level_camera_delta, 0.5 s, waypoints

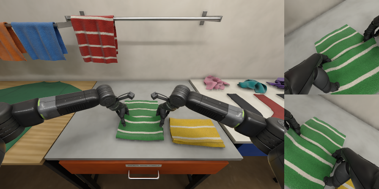R 99 473 380, -20 93 -31, -5 31 95, 61, tips 15 9 124, 21 85 126, 4 85 125, -12 85 121, -27 86 110. L -93 473 383, 20 93 -31, -5 -30 -95, 61, tips 15 -9 124, 21 -85 125, 4 -85 125, -13 -85 122, -28 -87 110. Base. Head 0 30. Camera 680, 0 60 80, 100 0 0

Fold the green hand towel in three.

R500461520515497498501t500500500i500500499m500500500r499500500l500501499 L500462520514503502499t500501500i500500500m500501500r500500500l500501500
